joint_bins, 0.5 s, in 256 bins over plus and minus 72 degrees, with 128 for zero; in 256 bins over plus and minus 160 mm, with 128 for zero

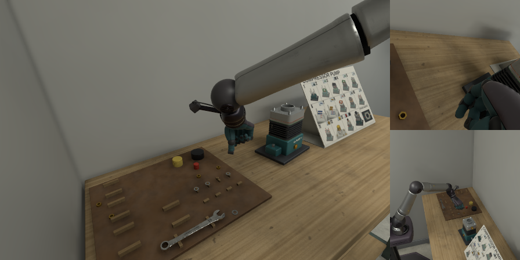R joints -2 33 24 86 -56 66 102, 606 78 103, 0 0 -100, 57 -82 0, 12, tips 17 27 106, 17 66 108, 6 43 74, -10 40 66, -21 39 59. Torso joints 594. Base. Camera 183 429 417, 82 -42 -40, -48 -87 -9

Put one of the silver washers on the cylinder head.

117 138 125 117 132 142 143 34 128 126 129 128 131 129 128 128 130 128 128 129 128 128 128 128 128 128 128
